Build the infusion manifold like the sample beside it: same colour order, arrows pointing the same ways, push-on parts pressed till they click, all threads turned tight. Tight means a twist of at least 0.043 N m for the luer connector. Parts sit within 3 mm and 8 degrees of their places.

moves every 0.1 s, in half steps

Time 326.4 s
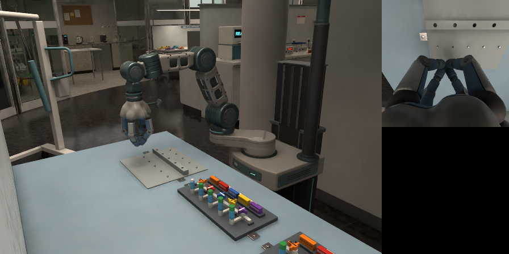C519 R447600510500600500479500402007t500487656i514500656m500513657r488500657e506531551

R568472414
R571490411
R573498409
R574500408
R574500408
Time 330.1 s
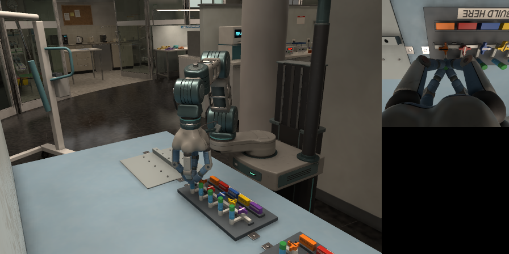C519 R496607449500600499479499402006t500488655i514500656m500513656r488500656e518533518

R500496500
R500494500
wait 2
Rt500516490i475500484m500475483r525500483
Rt500501500i500500499m500501500r501500500
Rt500498500i502500500m500502500r498500500
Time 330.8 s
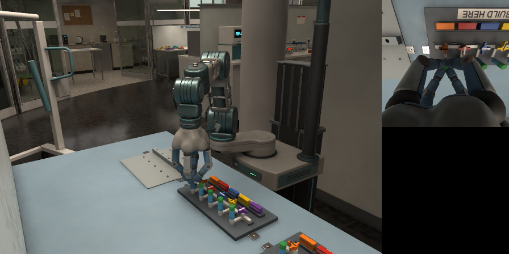C519 R496606449500600500479500402009t500487656i515500656m500514657r487500657e518533518

Rt500496500i504500500m500504500r496500500
Rt500493500i506500500m500507500r492500500
Rt500492500i507500500m500507500r491500500
Rt500495501i504500501
Ri502500501r497500500
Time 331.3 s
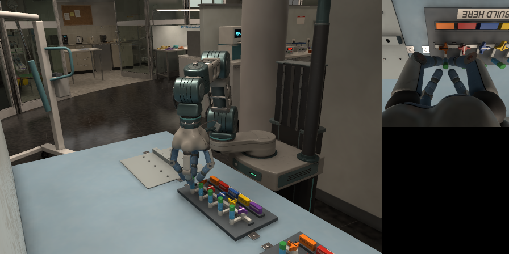C519 R496606449500600500479500402026t500477657i523500657m500522657r477500657e518533517

R500496500
R500490500
R500478500
R500464500t500499500
R501446496t500488500i511500500m500512500r489500500
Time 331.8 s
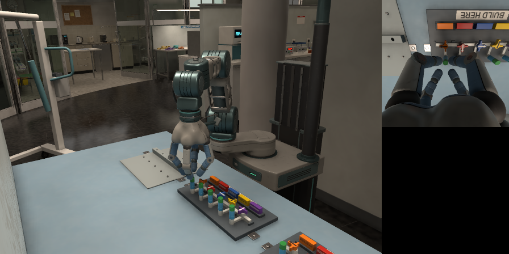C519 R496600449500600500479500402028t500476657i524500658m500523657r477500657e519532518

R505430490
R514426471
R529434443i504500500
R538456426
R541482423
